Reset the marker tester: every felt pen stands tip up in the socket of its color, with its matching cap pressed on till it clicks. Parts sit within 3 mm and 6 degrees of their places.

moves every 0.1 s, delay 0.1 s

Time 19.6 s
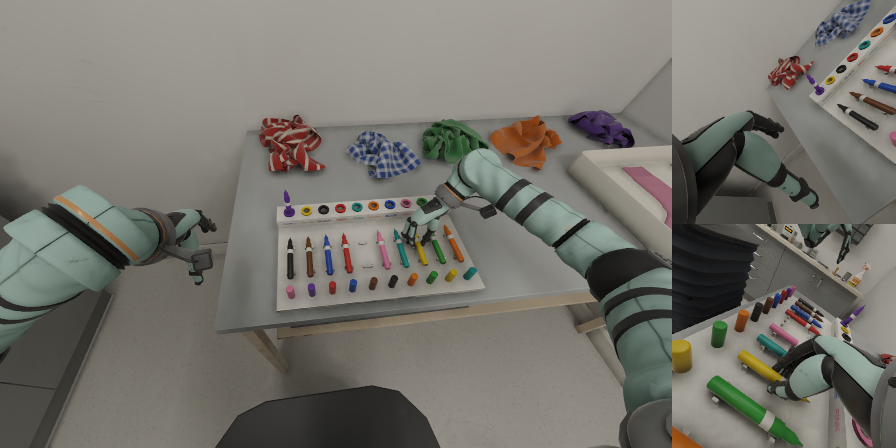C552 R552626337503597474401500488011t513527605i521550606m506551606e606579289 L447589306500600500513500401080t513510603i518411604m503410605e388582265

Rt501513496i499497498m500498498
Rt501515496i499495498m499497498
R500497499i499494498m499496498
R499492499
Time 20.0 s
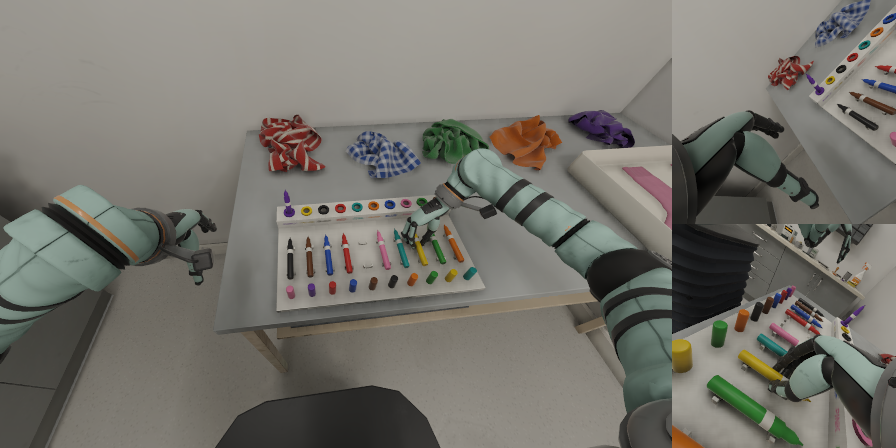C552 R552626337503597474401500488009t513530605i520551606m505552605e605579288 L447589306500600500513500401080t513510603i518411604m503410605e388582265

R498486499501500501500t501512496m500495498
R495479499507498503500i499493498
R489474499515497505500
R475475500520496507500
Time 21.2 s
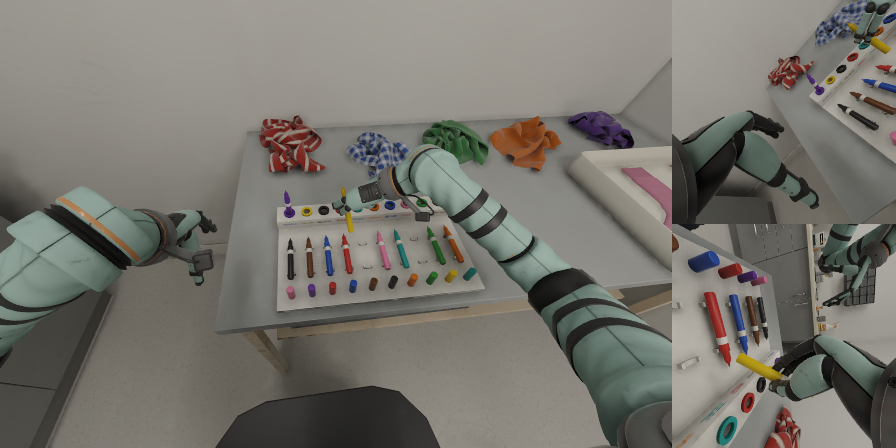C552 R506606347472581552407491463009t512530605i521551606m505552605e592593289 L447590306500600500513500401080t513510603i518411604m503410605e389583265

R450498512527494510500
R463500512526494509500
R476502511525495509500
R489502508523495508500
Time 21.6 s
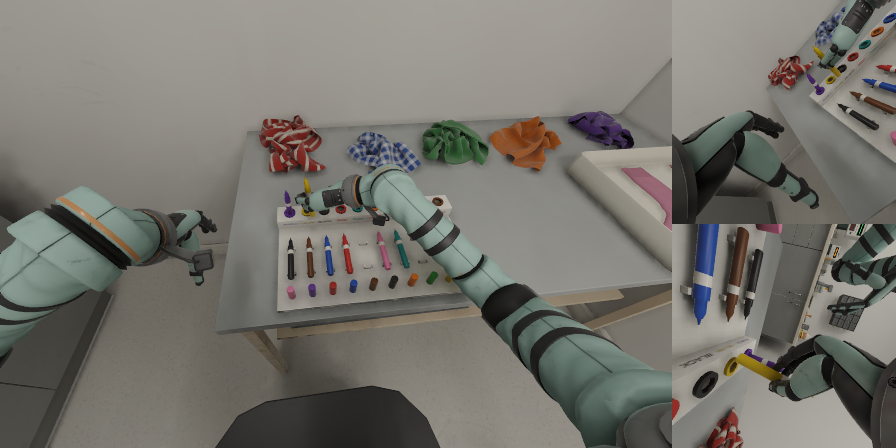C552 R486605354456550575413495452009t512530605i521551606m505552605e576603287 L448590306500600500513500401080t513510603i518411604m503410605e389583265

R497502505519496506500t502511497
R500501502511498504500
R501500500
hold
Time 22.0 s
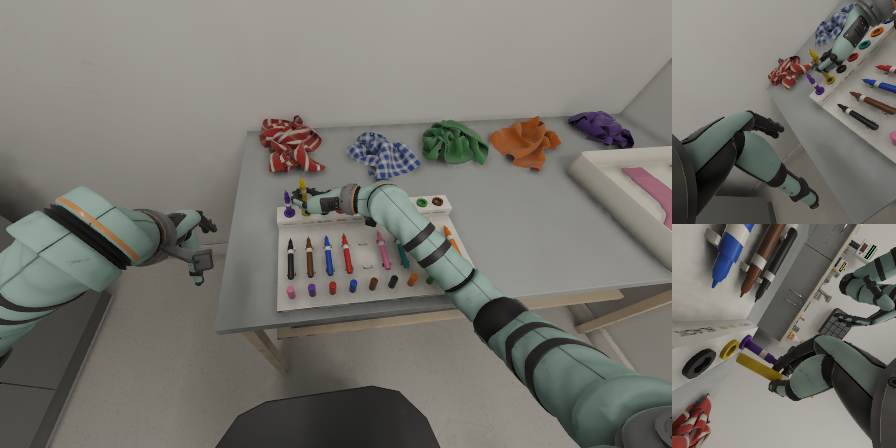C552 R484605357449529581415500447009t513530605i521551606m505552605e573608283 L447589306500600500513500401080t513510603i518411604m503410605e389583265

hold
R501501501495500501500t503511496i498492497
R502504502490500502500
R502504501493500502500
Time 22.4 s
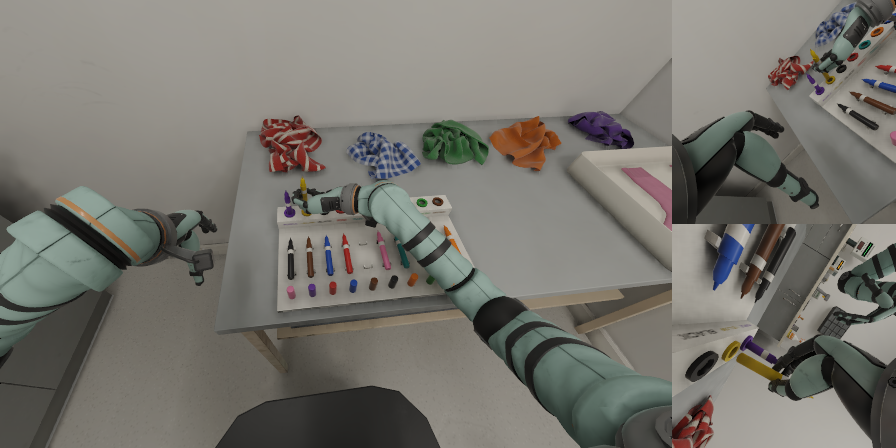C552 R484606357449532580415496447009t513530605i520551606m505552605e573607283 L448589306500600500513500401080t513510603i518411604m503410605e389583265

R502504500
R501505499
R500505499e495504498
Re496503499
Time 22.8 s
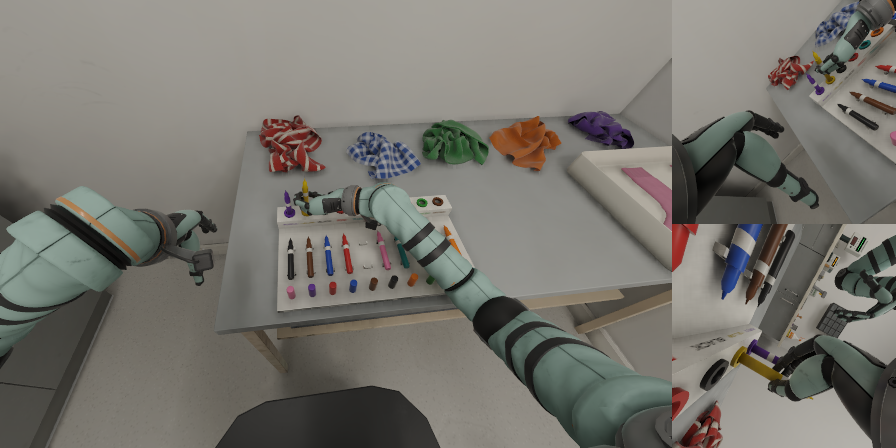C552 R485609357448535578415493447009t513530605i520551605m505551605e573607283 L447589306500600500513500401080t513510603i518411604m503410605e389583265

R500500499
hold
hold
R501507499t501509497i499495498m500497498
R501515499t500503499i500498499m500499499
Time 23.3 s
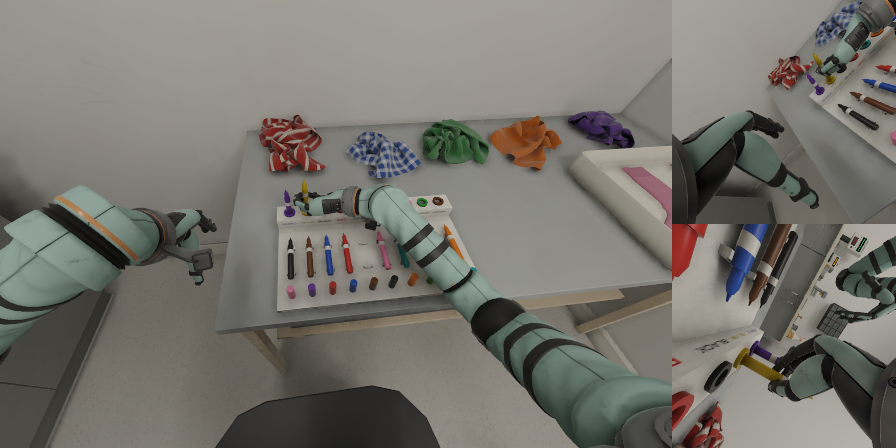C552 R484609357448535578415493447009t513530605i520551605m505551605e572608282 L448589306500600500513500401080t513510603i518411604m503410605e389582265

R500513499t500499500i500501500m500501500
R500508499t500499500i500501500m500501500
Rt500498500i500502500m500502500
R501498496499500499500t500498500i500502500m500503500
